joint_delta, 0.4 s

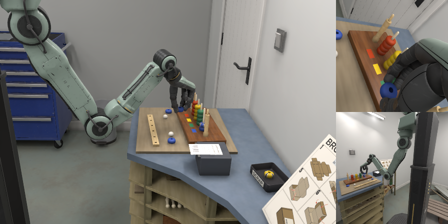R joints -15 22 115 15 -102 -18, 594 210 953, 1 0 -100, 76 65 0, 25, tips 19 33 148, 31 78 150, 8 77 150, -13 51 68. Torso joints 607. Base. Camera 391 -1043 1474, 11 91 -39, 99 -10 4

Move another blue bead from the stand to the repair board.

R468401506480592501485t501514496i499492498m500494497r500500500
